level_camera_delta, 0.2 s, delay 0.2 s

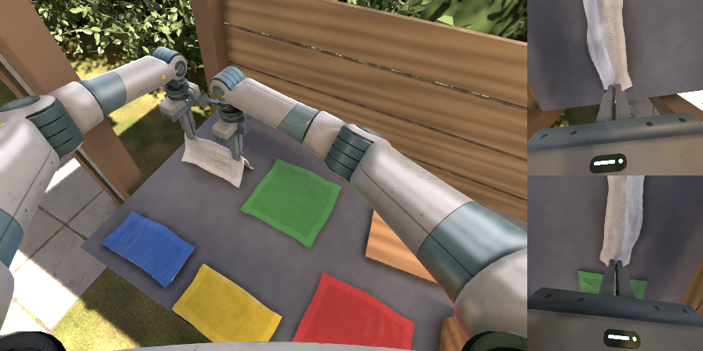R -84 643 537, 0 100 0, 50 1 87, 4. L -245 644 629, 0 100 0, -49 0 -87, 4. Base. Head 0 54. Camera 756, 0 82 58, 100 0 0

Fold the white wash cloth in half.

R499485499500499500496 L499485498500500500496 B500500500 E499500
